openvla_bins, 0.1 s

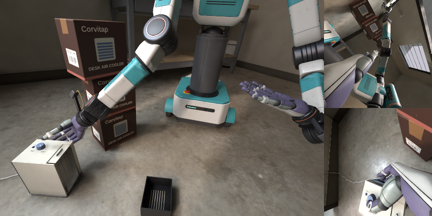R -405 111 565, -78 51 -36, -24 28 93, 70, tips 15 5 122, 21 90 123, 4 90 123, -12 91 120, -28 91 104. L 338 -88 440, -30 -85 -43, 79 2 -61, 27, tips 56 -104 74, 27 -141 92, 5 -150 97, -17 -142 92, -40 -121 80. Camera 575, 5 -87 -49

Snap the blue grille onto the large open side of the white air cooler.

129 125 127 133 128 126 201 128 127 128 128 129 128 128 129 128 128 128 128 128 128 128 128 128 128 128 128 128 73 128 128 128 128 128 128 128 128 128 128 128 128 128 128 128
